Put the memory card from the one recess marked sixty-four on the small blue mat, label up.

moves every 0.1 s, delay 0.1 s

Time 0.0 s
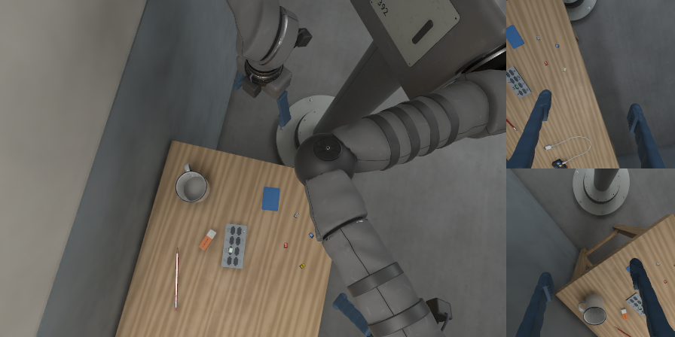C580 R500663316500600500576500434124e477580395 L551655197500600500576500435124e524617272

hold
L499501500
L496503498500499500500
L491508496501496501500
L484515494502493502500e502506496
L476522492504490503500e503510493
L468530491506488504500e503514491
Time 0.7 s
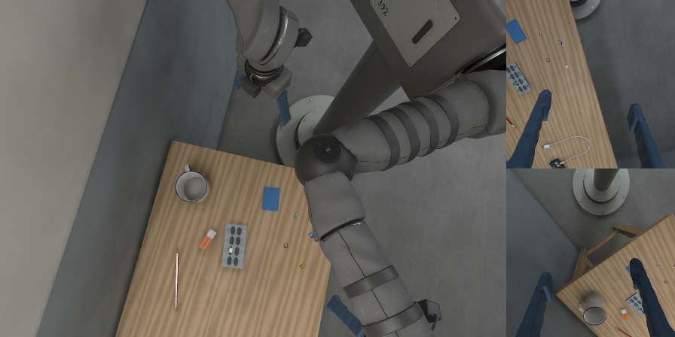C580 R500663316500600500576500434124e477580395 L547659196498600502580502440124e525619271

L461537491507485505500e504515490
L454544493509482505500e505517489
L448550497511479506500e506519489
L443555503514477506500e507521488
L440557510517474507500e508523488
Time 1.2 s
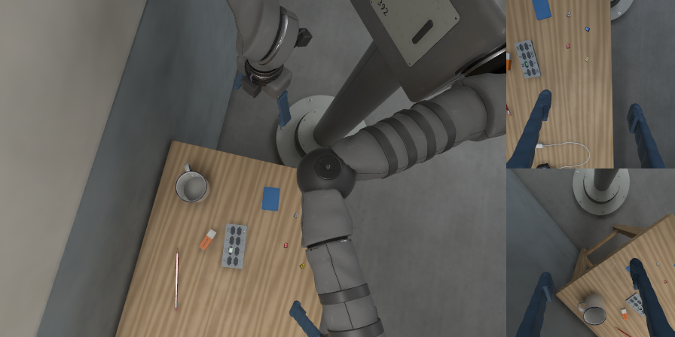C580 R500663316500600500576500434124e477580395 L528677193490599514592514462124e527626266

L437558518520473506500e509524488
L437556525523472505500e509524488
L438553531526472504500e510524488
L441548537527472503500e511524489
L444541540529473501500e511523490
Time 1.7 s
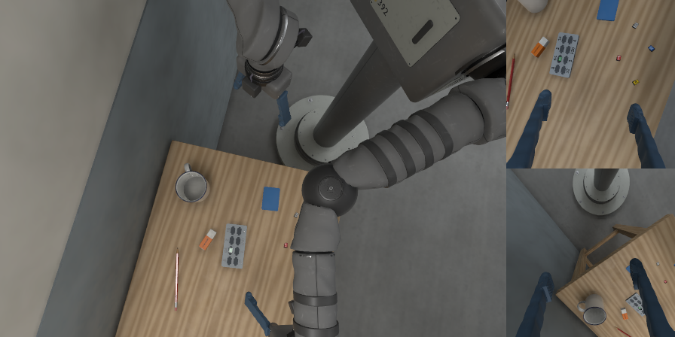C580 R500663316500600500576500434124e477580395 L504699203476589538597524506124e531635261

L449534542529475500500e510522491
L454526541529477498500e510520491
L460520540527480497500e509518493
L466513536525483497500e508515494
L473509530521486497500e507513496
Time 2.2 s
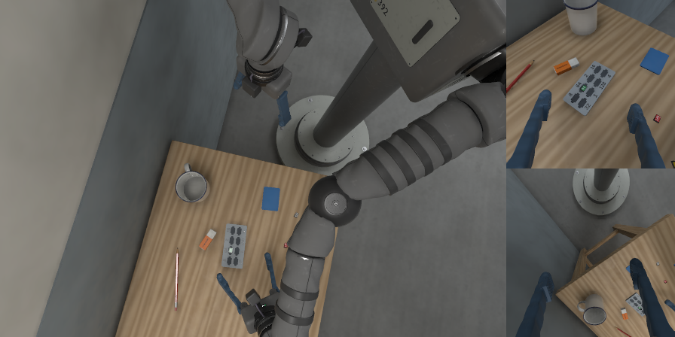C580 R500663316500600500576500434124e477580395 L484710221462569561589509544124e535643257

L479505524518489497500e506510497
L485503518513492498500
L491501511508495499500
hold
hold
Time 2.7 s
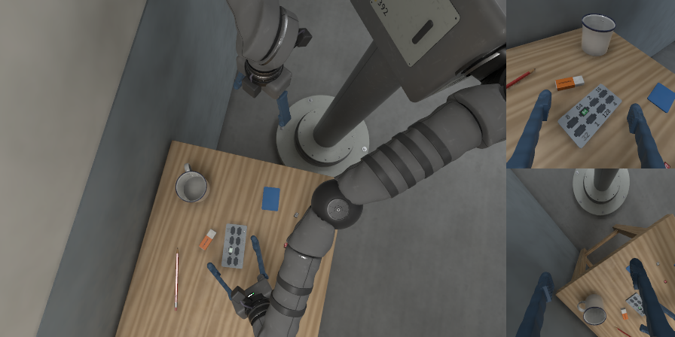C580 R500663316500600500576500434124e477580395 L480711226458561567585500553124e536646256

hold
hold
L500504500500500500472
L500509500
L500515500
L500518501500501500500
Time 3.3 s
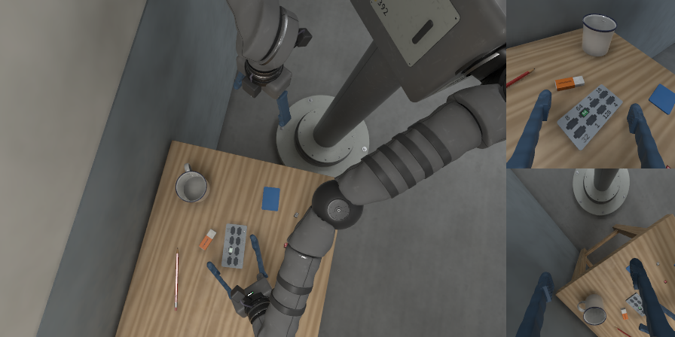C580 R500663316500600500576500434124e477580395 L479713227458561567585500553124e537647256

L501518501
L501515501500501500500
L504510499500501500500
L507506497500501500500
L512502495500502500500
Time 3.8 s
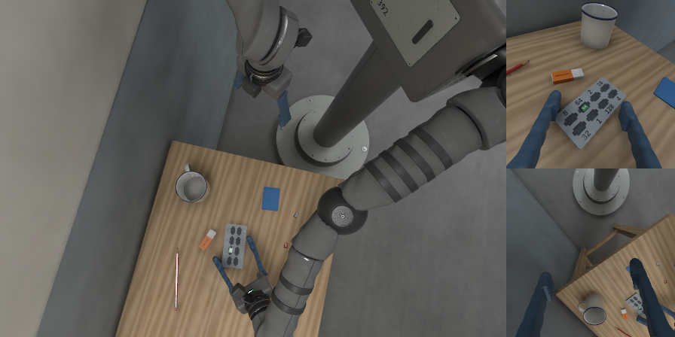C580 R500663316500600500576500434124e477580395 L480719227459561568586500551096e541651253

L516500494500503500500
L520500493500504500500
L523500493500505500500
L524500494500505500500
L525500495500505500500
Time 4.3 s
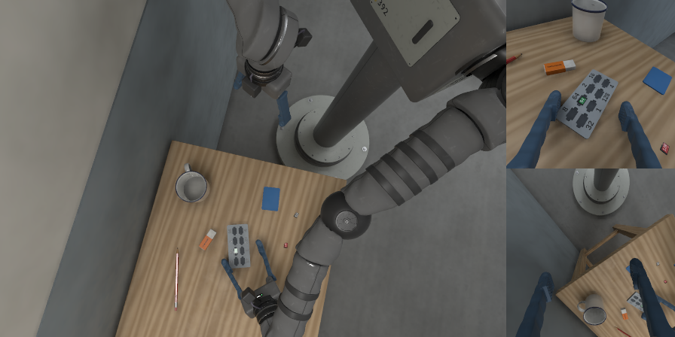C580 R500663316500600500576500434124e477580395 L488719224463561570588500547096e542651251

L525500496500506500500
L524500497500506500500
L513501499
L501502500
L491503501
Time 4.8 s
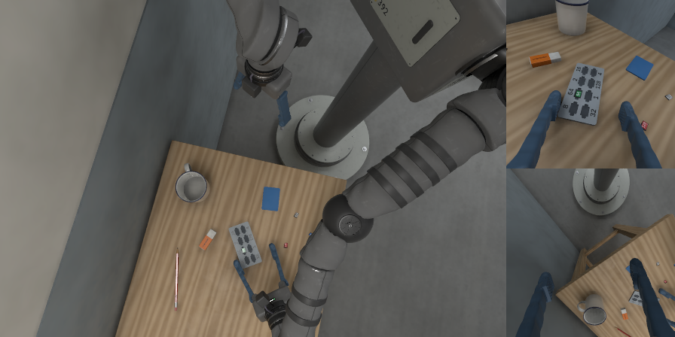C580 R500663316500600500576500434124e477580395 L495719223467561572591500541096e543650249

L488503501
L490503502
hold
L496503503500500500460
L497503503500500500460
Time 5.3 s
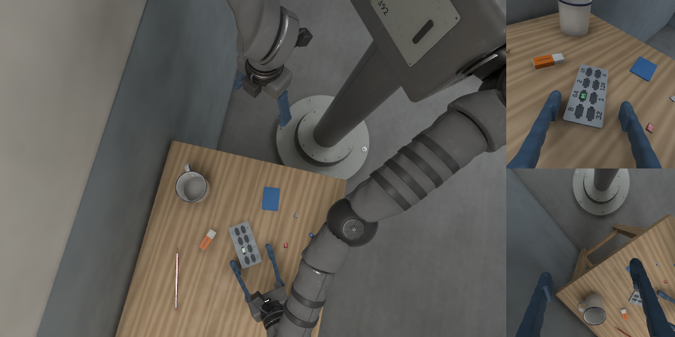C580 R500663316500600500576500434124e477580395 L493719223467561572591500541096e545651248

L497503503500500500490
L497503503500500500490
L499504502500501500460
L500504502501501500490
L501503503501500500460
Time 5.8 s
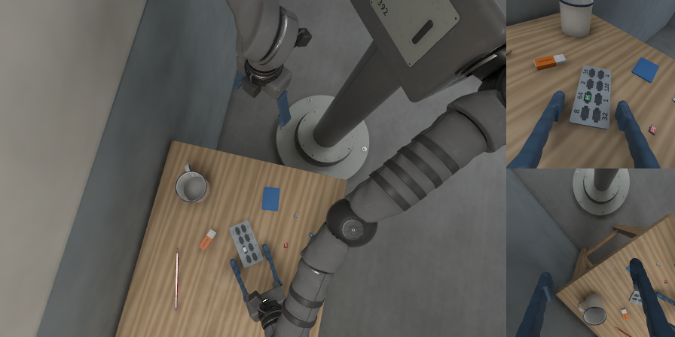C580 R500663316500600500575500434124e477580395 L492719223468561572591500541074e545651247

L500504502500500500460
L499504502500500500490
L500504502500500500490
L500504501500500500490
hold
hold
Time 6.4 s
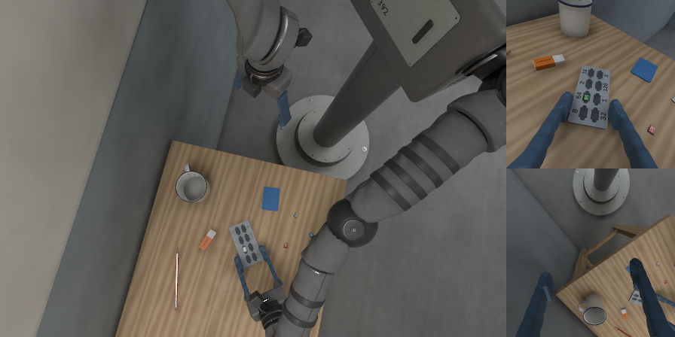C580 R500663316500600500576500434124e477580395 L492719223468561573591500541061e545651247

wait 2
R499505485496502500460 L500499501
R498511467491504499460 L500494501
R496520437482508497460 L500485500
R494527412474511496500 L499476498
R493534388466514493460 L499470496497500499500
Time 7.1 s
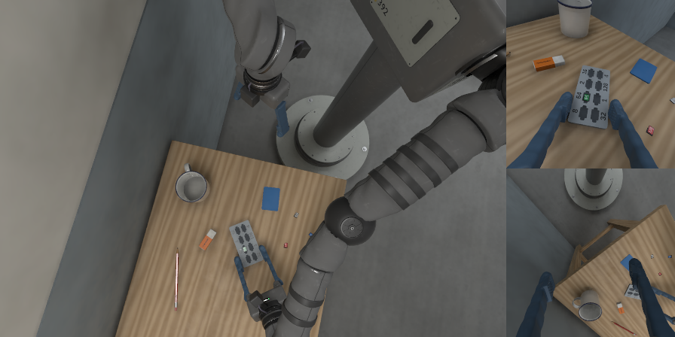C580 R499667304501599489572491431101e475588389 L492717223467561572591500541061e542648249

R492537373459517491460 L499467495492501499500
R491536368455518488460 L499463494485502498500
R490533372453518485460 L498460493478503496500
R489526389454516483460 L498456491472504495500
R489517410455514483460 L498454490468505494500
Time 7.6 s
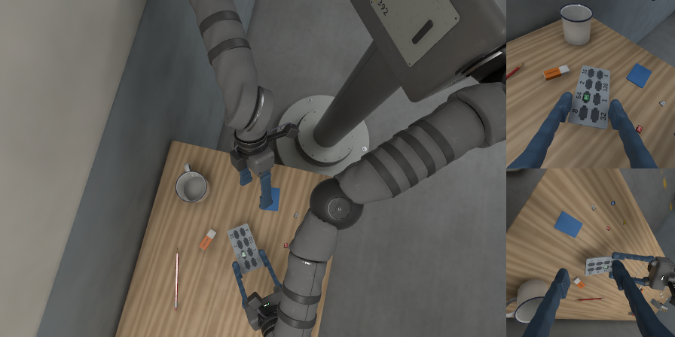C580 R495682250507575434548439437044e475622375 L492701220471576558592506539061e530637263

R488504436457512482464 L498454489466505493500
R488493457458510482500 L498455489465505493500
R487481472458508480500 L498458489464506492500
R487474480458507479500 L498459488463506491500
R486468484460505479500 L498460487461507489500e501533539
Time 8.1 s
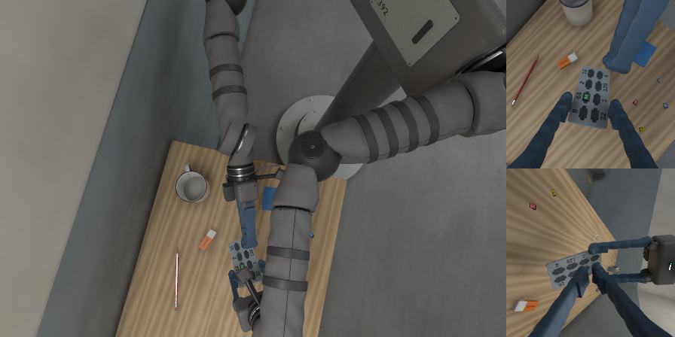C580 R492681231510531405523407472006e482654376 L491685216481596520595513529060e523638284

R487467486463504481500 L497460487460507488500e506541533
R489470486470502485500 L497463488460507488500e511545525
R493477485478500489500 L497466490463507488500e514545516
R497486480486500493500 L497473493470506490500e514537508
R500493475 L498481495478504492500
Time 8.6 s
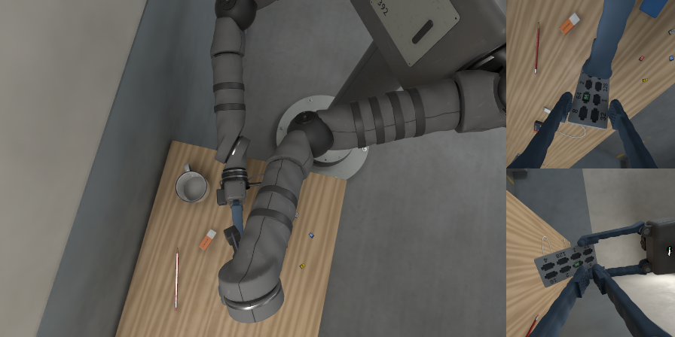C580 R487669225509487401500401513006e487655368 L491670211496595468599508513060e527654294

R502497474 L499489496487502495500
R502499476
R501500484500500500500
hold
hold
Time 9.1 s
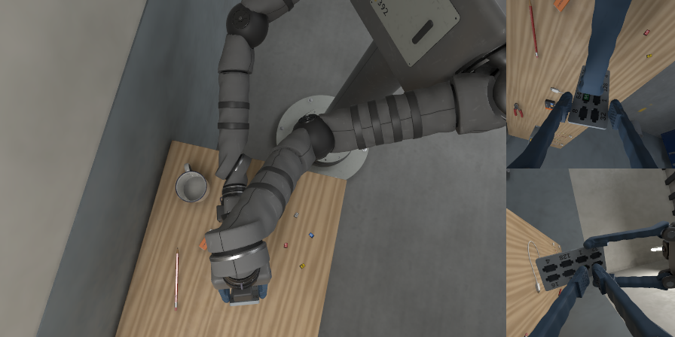C580 R488668216509482402498402518006e492654359 L490666210501589454599504510060e529658294

R500500499
hold
hold
R500500497
R501500493
R501501488 L500500501498500500500
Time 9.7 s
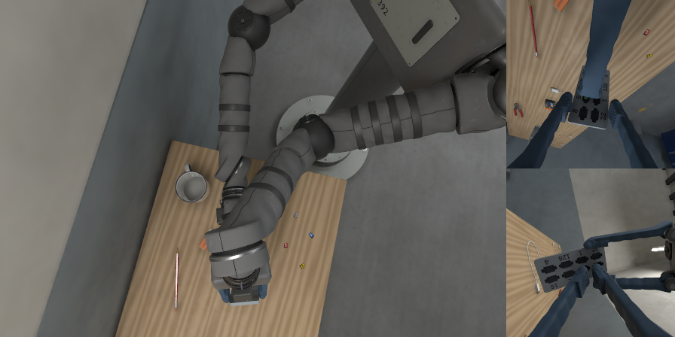C580 R488668215509482402498402517006e493653357 L490666210501589454599504510060e529658294

R501501486 L500500501495500500500
R500500486 L500500501492500499500
R500500488 L500500502488500499500e513525501
R501500492 L500500502486500499500e518531497
R500500496500501501500 L500500503484500499500
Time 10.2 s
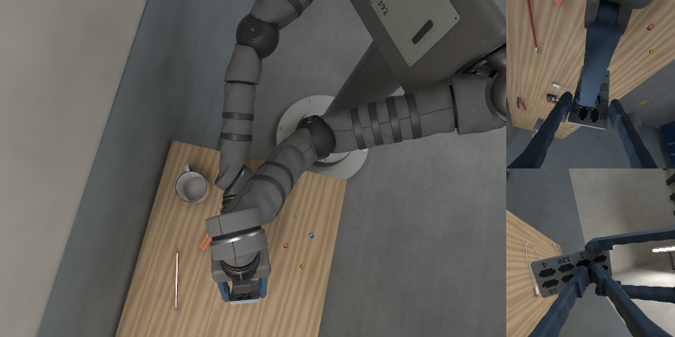C580 R488669210509482402498402518006e498652351 L490666210502583444599505510060e532665295

L500500503484501498500
L499500504485501498500
R500500500500500500500 L499500503487500499500
L499500502490500499500
R500502500
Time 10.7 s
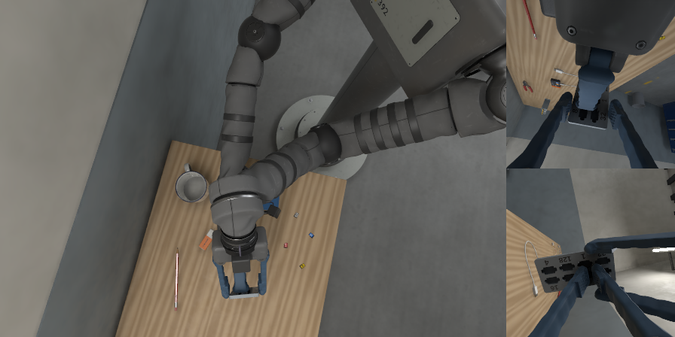C580 R488668210509482402499402518006e499652351 L490666211503570429600504508060e539676294

R500504499
R500506499
R500508498
R500507498
R501506498
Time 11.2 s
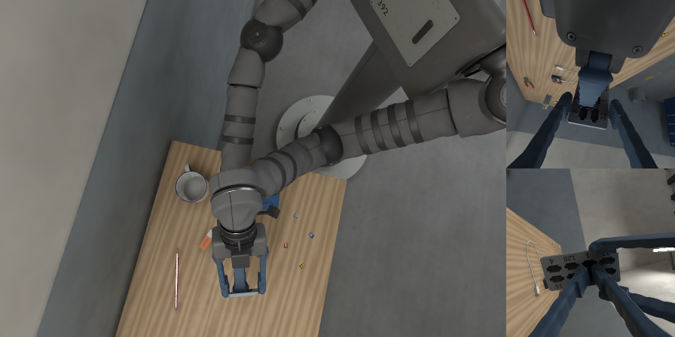C580 R488671209509482402499402518006e500653349 L490666211503568427600504508060e540677294

hold
R500503500
hold
R500501500500500500494
hold
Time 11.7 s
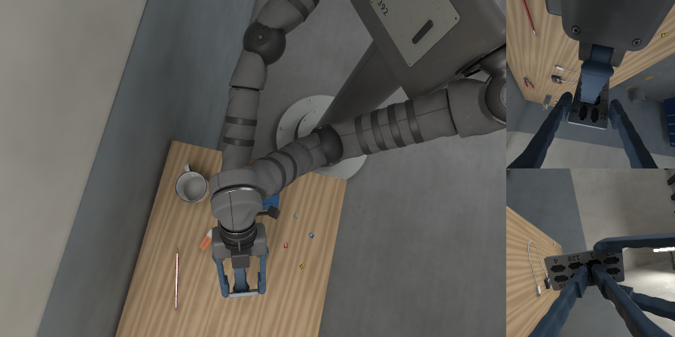C580 R488672209509482402499402518006e501653349 L490666211503568427600504508060e540676294

hold
hold
hold
hold
R498500510
R497500520
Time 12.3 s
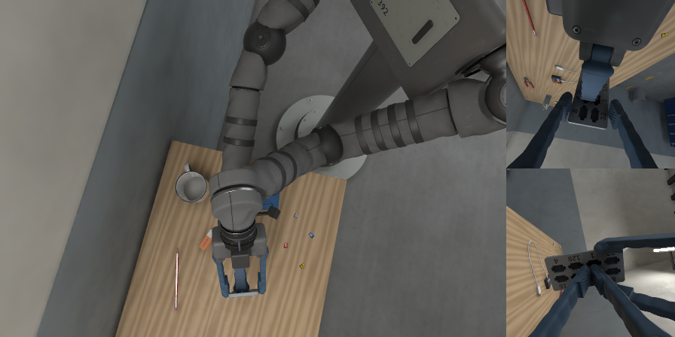C580 R489672209509482402499402518000e501653349 L490666211503568427600504508060e540676294

R496500530
R498499534
R500501529501499498500 L501503501504500502500
R501502523502498497500 L501507502509499503500
R502506515503498493500 L501513503517499506500e488485504
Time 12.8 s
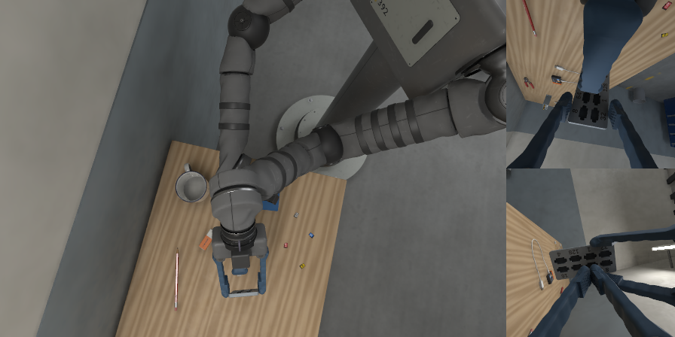C580 R487672220508483402498401517000e490656364 L490667212502570428600505508060e539676295

R503509511505497490500 L501519505524498508500e484479501
R503513509507497486500 L501525507532497511500e481473497
R503515507509497484500 L501528509537496512500e478466495
R503518507510497481500 L501531510541496513500e476458493
R503519507511497479500 L501532511542496512500
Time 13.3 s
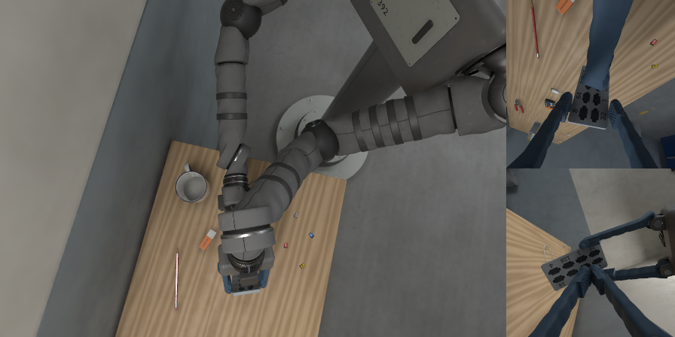C580 R489677224509490401481402508000e487655368 L491676214494591460598513516060e532665294

R504519508512498478500 L501531511540496511500
R504519509513498477500 L500530511537497510500
R505518512514499476500 L500530511534497509500
R506518514516499473500 L500530510531497508500
R509520516519500469500 L501532509530497506500
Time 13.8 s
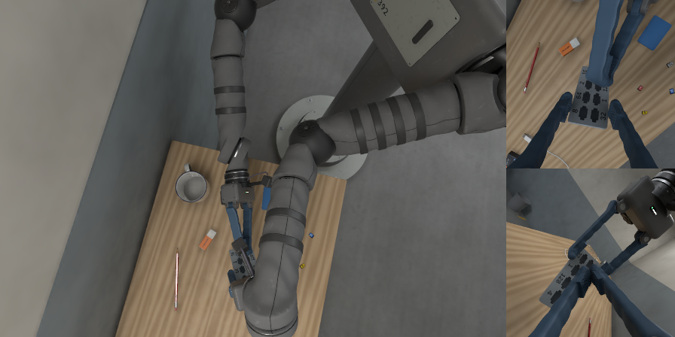C580 R490684228511504401451413491000e483652372 L491688217481597512595515529060e526648285

R509520519522502465500 L501533509530497506500
R512522521526504462500e492502519 L501534508530497505500
R513523524528506459500e497518523 L501533507529497506500e513490453
R515523526531509457500e500520520 L501532507527498505500
R515523528533513456500e499510514 L501531506525498505500
